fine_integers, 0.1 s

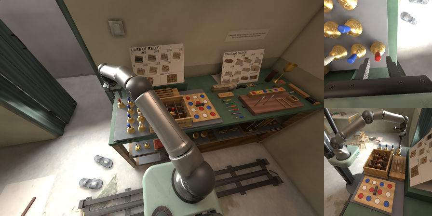R 632 356 128, 0 0 -100, 0 100 0, 40. Camera 7 136 702, 62 -12 -77, -18 -98 0
63248,35587,12792,3,31412,-35,3980

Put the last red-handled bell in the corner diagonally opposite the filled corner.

63243,35581,11369,2,31410,-33,3980
